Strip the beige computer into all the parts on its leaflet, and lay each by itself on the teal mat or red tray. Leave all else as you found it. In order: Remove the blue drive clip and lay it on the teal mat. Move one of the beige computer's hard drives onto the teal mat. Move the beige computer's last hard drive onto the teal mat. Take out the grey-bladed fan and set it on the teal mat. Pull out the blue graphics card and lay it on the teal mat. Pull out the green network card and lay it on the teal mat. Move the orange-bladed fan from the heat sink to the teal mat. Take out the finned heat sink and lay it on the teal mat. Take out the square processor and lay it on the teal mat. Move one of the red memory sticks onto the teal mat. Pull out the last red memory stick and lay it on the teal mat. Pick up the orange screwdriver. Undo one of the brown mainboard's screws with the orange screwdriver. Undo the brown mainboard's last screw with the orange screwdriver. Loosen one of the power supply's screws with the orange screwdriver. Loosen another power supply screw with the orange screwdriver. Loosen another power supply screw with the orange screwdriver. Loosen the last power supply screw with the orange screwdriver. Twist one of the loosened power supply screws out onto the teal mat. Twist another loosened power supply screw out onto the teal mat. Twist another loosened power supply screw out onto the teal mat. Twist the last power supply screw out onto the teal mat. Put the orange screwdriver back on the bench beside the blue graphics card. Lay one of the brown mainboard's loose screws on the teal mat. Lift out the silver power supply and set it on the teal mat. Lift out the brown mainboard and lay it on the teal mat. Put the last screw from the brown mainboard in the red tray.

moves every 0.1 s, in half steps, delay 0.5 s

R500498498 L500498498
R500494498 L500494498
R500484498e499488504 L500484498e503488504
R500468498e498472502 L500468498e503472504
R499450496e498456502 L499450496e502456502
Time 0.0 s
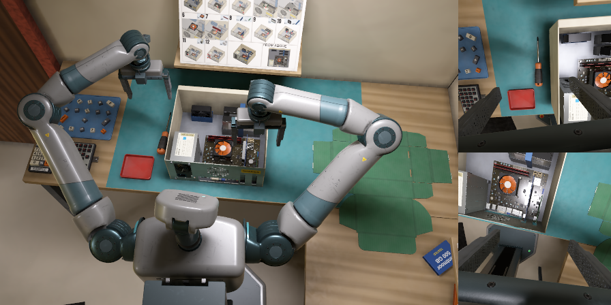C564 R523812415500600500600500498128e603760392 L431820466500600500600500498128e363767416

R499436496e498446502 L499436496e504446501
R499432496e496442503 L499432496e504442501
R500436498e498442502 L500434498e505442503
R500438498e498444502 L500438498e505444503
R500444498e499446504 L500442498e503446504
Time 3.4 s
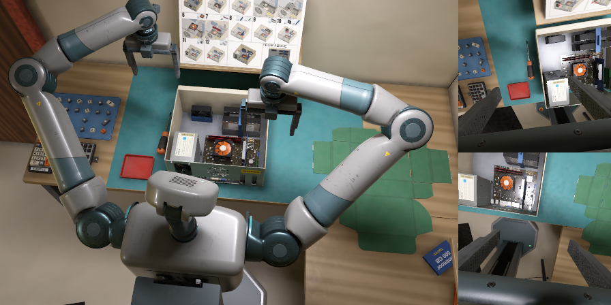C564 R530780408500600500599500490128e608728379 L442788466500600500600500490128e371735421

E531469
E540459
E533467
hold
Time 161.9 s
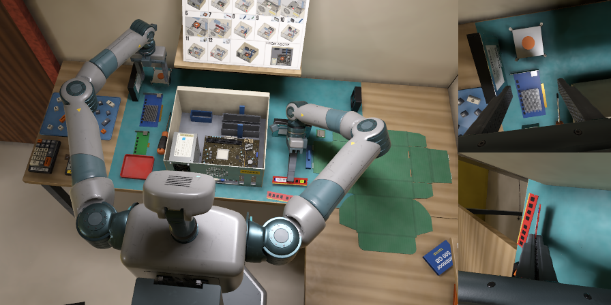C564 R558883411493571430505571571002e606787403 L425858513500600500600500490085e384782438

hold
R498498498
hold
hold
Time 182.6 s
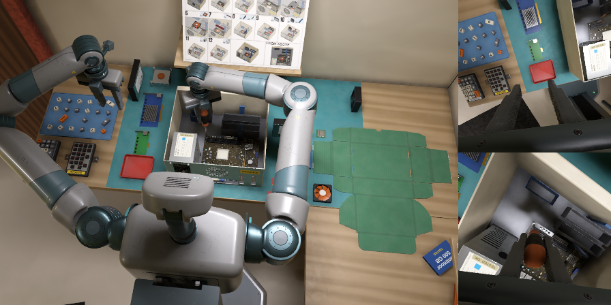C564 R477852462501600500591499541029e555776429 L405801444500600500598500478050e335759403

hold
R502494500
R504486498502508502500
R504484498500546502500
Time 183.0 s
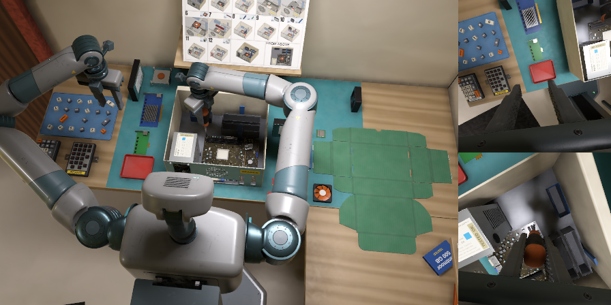C564 R477852462501600500564499577029e555777429 L405801444500600500598500478050e335759403

R504484498500592502500
R502490496500628500500
R502494496500644500500
R502496496498650500500e492488501
R504498498498654500500
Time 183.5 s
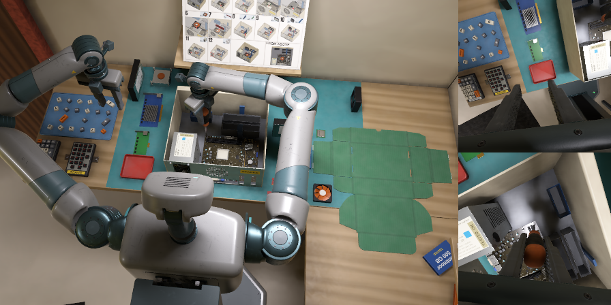C564 R477852462500600500564499577029e555777429 L405801444500600500598500478050e335759403

R504498498498654500500
R504498496500654500500
R502498496500654500500
R502498496500654500500
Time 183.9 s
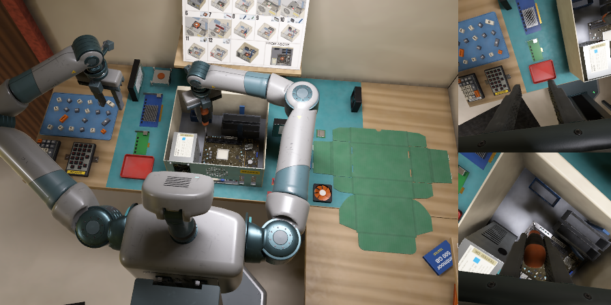C564 R477850462500600501595500530029e556775428 L405801444500600500598500478050e335759403

R502496498500656502500
R502496498500656502500e500484498
R502496496500656500500
R502498496498654500500
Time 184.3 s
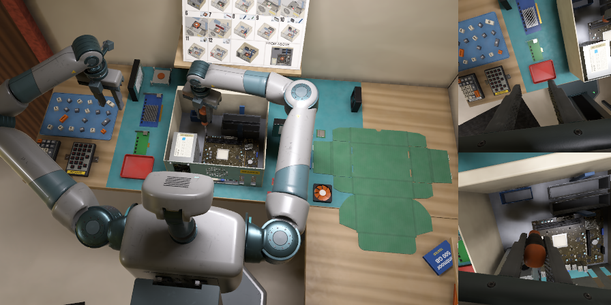C564 R478850462501600500586499449029e555773428 L405801444500600500598500478050e335759403

R500498496498654500500
R502498498500654500500
R502498498500654500500
R502498496500654500500
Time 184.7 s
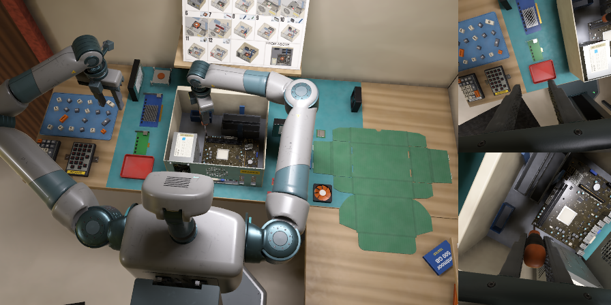C564 R478850462500600500519500402029e555772428 L405801444500600500598500478050e335759403

R500498496500654500500
R500500496500654500500e492480499
R500502498500656500500
R502504498500656500500
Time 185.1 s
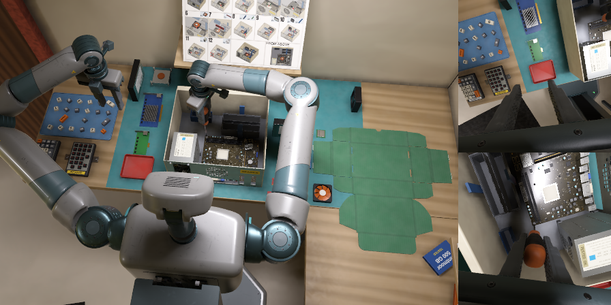C564 R478850462499600499439499420029e555769428 L405801444500600500598500478050e335759403

R502510498500656500500
R502514498500640500500
R502512498500560500500
R502506500500470500500
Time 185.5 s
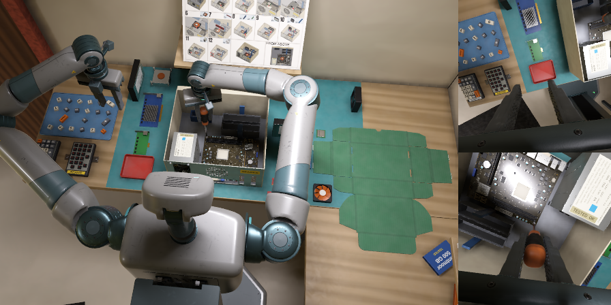C564 R477850461499600500400499492029e555766428 L405801444500600500598500478050e335759403

R502506498502398500500
R504506500500364502500
R504506498502350502500e504526504
R504506498502344502500
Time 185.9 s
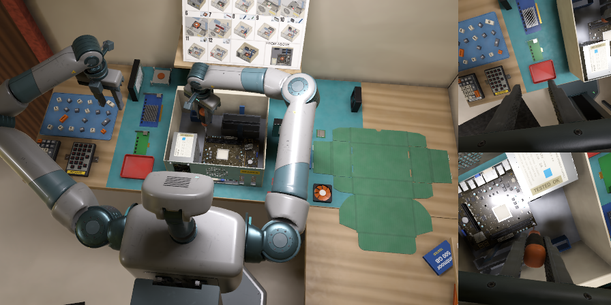C564 R477852461499600500427499569029e553763427 L405801444500600500598500478050e335759403

R504506498502342502500
R502506500502342502500
R502506500502344502500
R502506500502344502500
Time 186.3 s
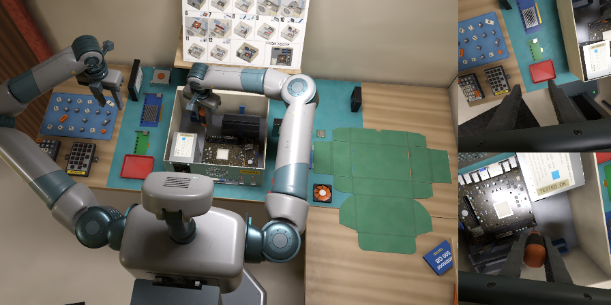C564 R477852461500600500410500544029e554765428 L405801444500600500598500478050e335759403

R502506500502342502500e502520502
R504506500502342502500
R502506500502342502500
R502506500502342502500
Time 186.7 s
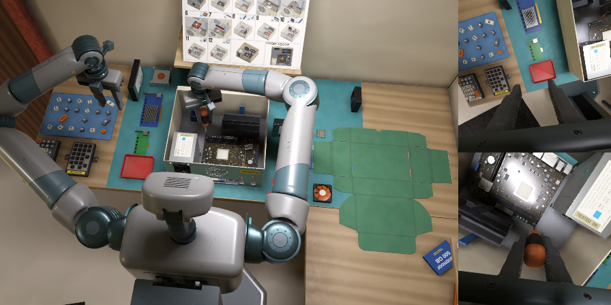C564 R477852461500600499407499463029e554768428 L405801444500600500598500478050e335759403

R502506500502342502500
R502506500502344502500
R502506500502344502500e500516502
R502506500502344502500
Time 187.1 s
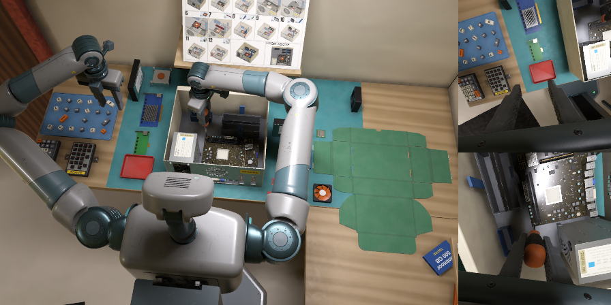C564 R478852461500600499466499406029e555771428 L405801444500600500598500478050e335759403

R500506500502342500500
R500506500502342500500
R500506500502342500500
R500506500502342502500
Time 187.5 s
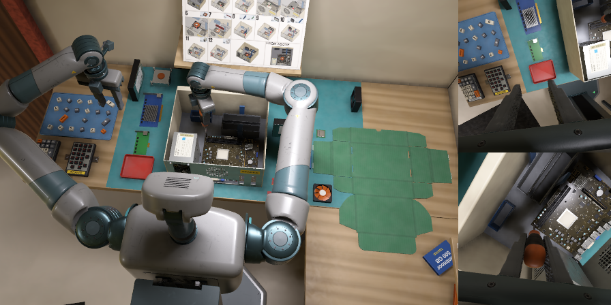C564 R478852461500600500547499412029e555773428 L405801444500600500598500478050e335759403

R502506498502342502500
R502506498502350502500e504508500
R502506498502390502500
R500506498502436500500
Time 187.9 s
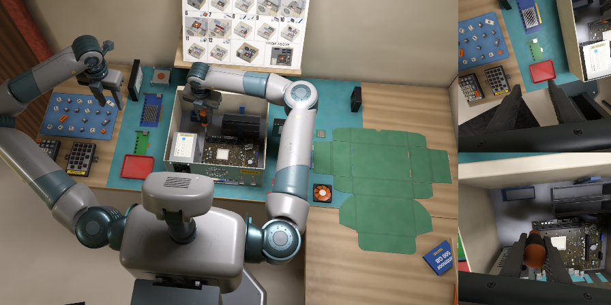C564 R478852462501600500597499477029e555774429 L405801444500600500598500478050e335759403

hold
R500506500502488500500
R502506500
hold
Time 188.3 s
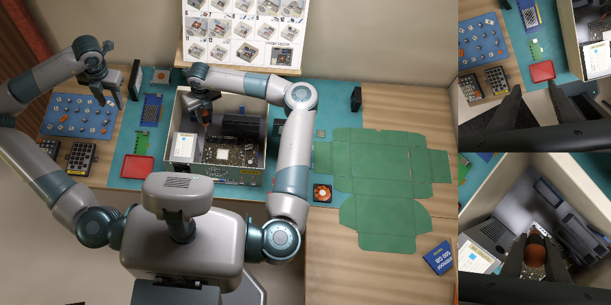C564 R477852462500600500582500557029e556776429 L405801444500600500598500478050e335759403

hold
R502496498
R502486498500506500500
R502484498500546500500
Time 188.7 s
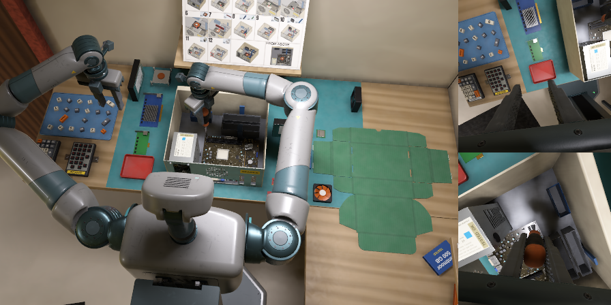C564 R477852462500600501564499576029e555775429 L405801444500600500598500478050e335759403

R502484498500590500500
R502490496500626500500
R502496496500644502500
R504498498498652502500
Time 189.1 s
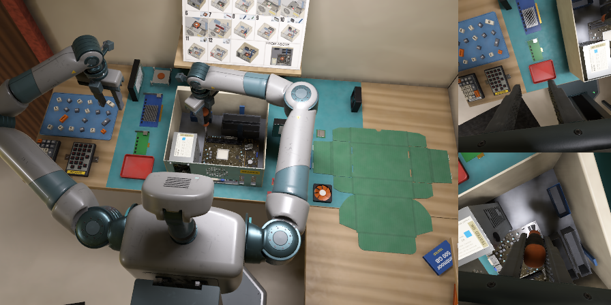C564 R477852462500600500564500577029e555776429 L405801444500600500598500478050e335759403

R504498498498654502500
R504498498498654500500e494490501
R502498496500654500500
R502498496500654500500
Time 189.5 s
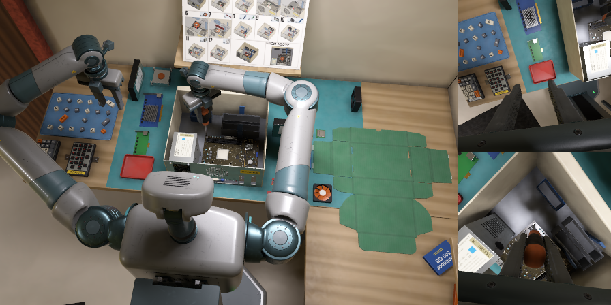C564 R477850462500600501587499548029e555774428 L405801444500600500598500478050e335759403

R502496496500654500500
R502496498500654500500e496486498
R502498498500656502500
R502498498500656502500
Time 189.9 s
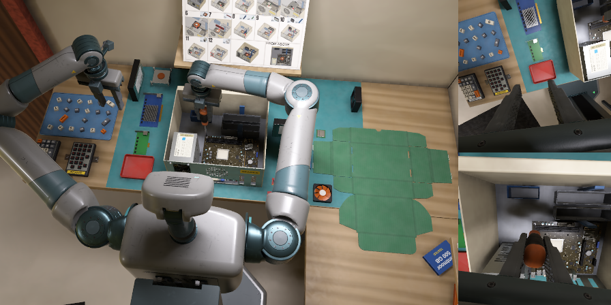C564 R478850462500600500595500468029e556773428 L405801444500600500598500478050e335759403

R502498498500654502500
R502498498498654500500
R502498496498654500500e492480499
R502498496498654500500
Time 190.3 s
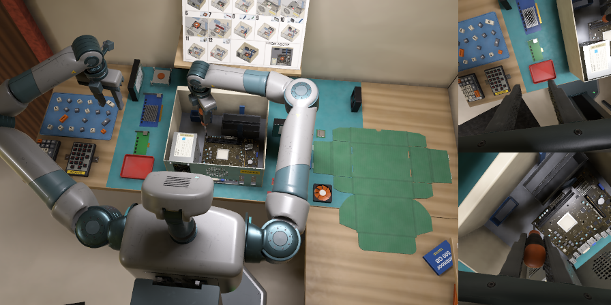C564 R478850462500600500540500408029e555771428 L405801444500600500598500478050e335759403

R502498496500654500500
R502498498500654500500
R502498498500656500500
R502502498500656500500
